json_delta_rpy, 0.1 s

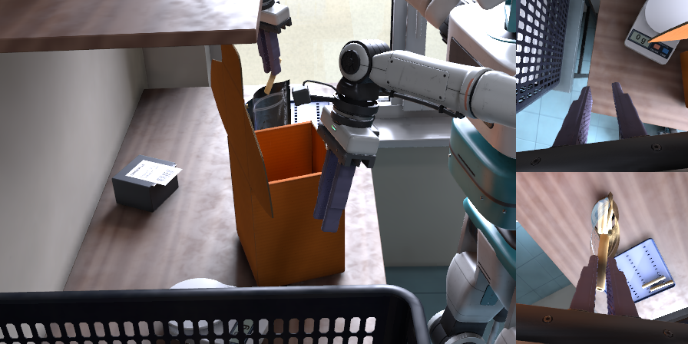R 428 -468 283, -12 -9 -99, 61 -80 0, 13. L 466 212 332, 27 11 -96, 8 -99 -9, 30. Base. Camera 693 1160 1045, -11 -84 -54, -98 17 -6

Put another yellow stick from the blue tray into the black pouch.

{"right": {"position": {"x": 1.0, "y": 1.1, "z": -16.1}, "grip": 0.09}}
